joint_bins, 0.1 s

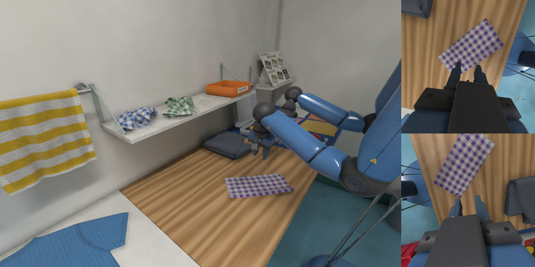R joints -7 5 109 16 -104 -78, 478 -103 982, 13 29 -95, 99 0 14, 33. L joints -13 6 108 15 -102 -73, 477 64 981, 13 -29 -95, -99 0 -14, 33. Torso joints 791. Base. Camera 173 735 1408, 64 -65 -41, -74 -67 -6

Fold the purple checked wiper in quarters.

128 128 128 128 128 128 88 128 128 128 128 128 128 89 128 127 108 141
